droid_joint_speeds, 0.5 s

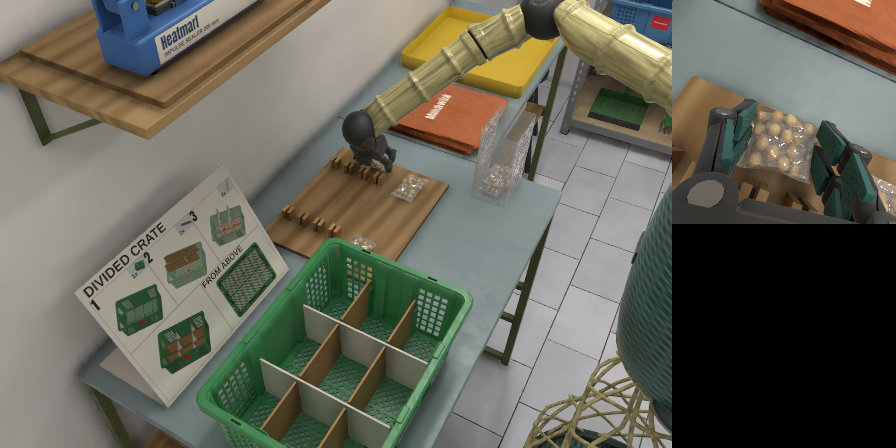R joints 97 29 51 80 76 79 137, 872 -324 40, 9 -57 -82, -99 -15 -1, 66. Torso joints 712. Camera 233 889 1134, 39 -60 -70, -85 -52 -2

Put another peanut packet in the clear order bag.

[0.01, 0.00, 0.00, 0.01, 0.01, 0.01, 0.00, 0.43, 0.000]
